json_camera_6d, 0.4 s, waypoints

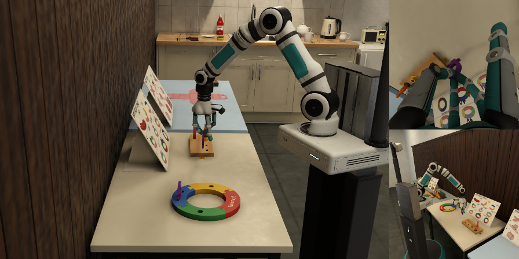R 38 8 2067, -2 94 35, -100 -3 2, 5, tips 0 -10 144, 100 -33 140, 6 9 144, -6 9 144, -89 -29 145. Base. Camera 1661, 2 -94 -34
{"arm": {"position": [0.038, 0.008, 2.067], "rotation": [-0.032, 0.345, -0.938, -0.999, -0.032, 0.022], "gripper": 0.005, "thumb": [0.000, -0.010, 0.144], "index": [0.100, -0.033, 0.140], "middle": [0.006, 0.009, 0.144], "ring": [-0.006, 0.009, 0.144], "little": [-0.089, -0.029, 0.145]}, "base": [0.000, 0.000, 0.000]}

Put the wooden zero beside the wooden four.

{"arm": {"position": [0.005, 0.052, 1.928], "rotation": [-0.127, 0.332, -0.935, -0.992, -0.062, 0.113], "gripper": 0.000, "thumb": [0.000, 0.005, 0.133], "index": [0.100, -0.033, 0.140], "middle": [-0.002, -0.003, 0.135], "ring": [0.002, -0.002, 0.136], "little": [-0.090, -0.029, 0.145]}, "base": [0.000, 0.000, 0.000]}
